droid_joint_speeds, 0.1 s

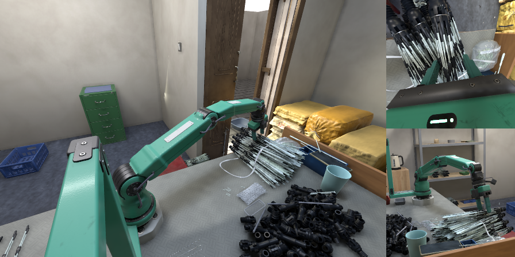R joints -12 63 34 63 -87, 714 153 128, 33 7 -94, 93 15 34, 58. Camera 19 -437 615, 37 80 -47, 91 -42 0

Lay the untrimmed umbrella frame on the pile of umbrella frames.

[0.01, -0.15, 0.11, 0.04, -0.01, 0.44]
